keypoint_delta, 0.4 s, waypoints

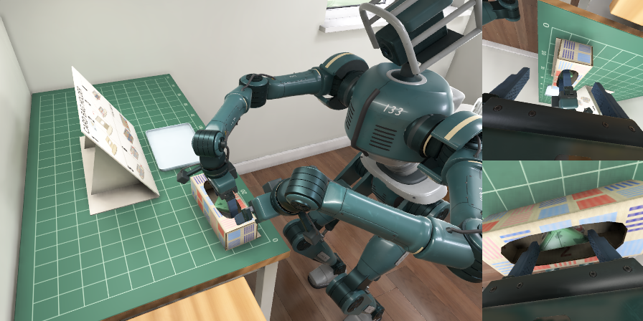R -25 650 671, 19 98 9, -47 1 88, 85. L 63 552 541, -28 80 53, -89 0 -46, 110. Base. Camera 698, 2 60 80, 100 -3 0

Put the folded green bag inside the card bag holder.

R500515500497500504502500496 L500500500 B500500500
